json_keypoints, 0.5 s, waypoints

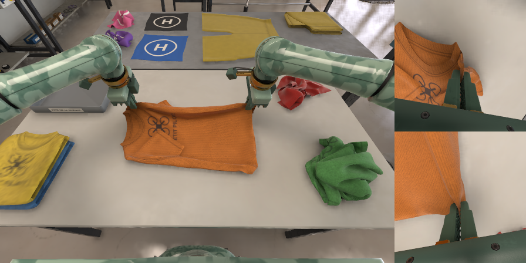R 575 -177 96, 22 0 -98, 98 0 22, 4. L 580 220 95, 20 -1 -98, 98 1 20, 4. Base. Head 0 54. Camera 159 0 516, 59 0 -81, 0 -100 0
{"right": {"points": [548.7, -177.5, 213.1, 562.9, -177.1, 93.4, 586.2, -177.0, 98.5]}, "left": {"points": [556.7, 221.0, 213.0, 591.6, 220.4, 97.6, 568.6, 220.2, 93.0]}, "base": [0.0, 0.0, 0.000], "head": [-0.001, 0.943]}

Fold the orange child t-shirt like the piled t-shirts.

{"right": {"points": [549.3, -176.4, 264.0, 580.7, -176.0, 147.7, 601.4, -175.9, 155.4]}, "left": {"points": [556.9, 223.3, 263.9, 606.7, 222.6, 154.2, 587.4, 222.4, 147.4]}}
